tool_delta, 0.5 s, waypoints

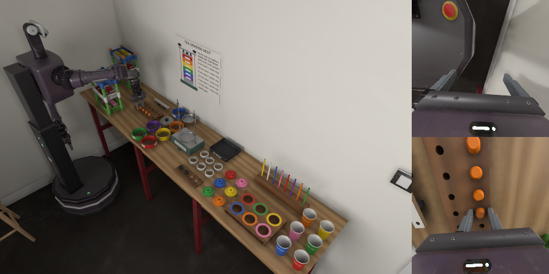R -520 1282 1821, 0 100 0, -73 0 -68, 34. L -1229 1708 1829, 0 100 0, -78 0 63, 110. Base. Camera 2101, 0 66 75, 100 0 0

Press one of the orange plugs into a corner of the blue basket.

R499500499500500500466 L500500500500500500500 B500500500
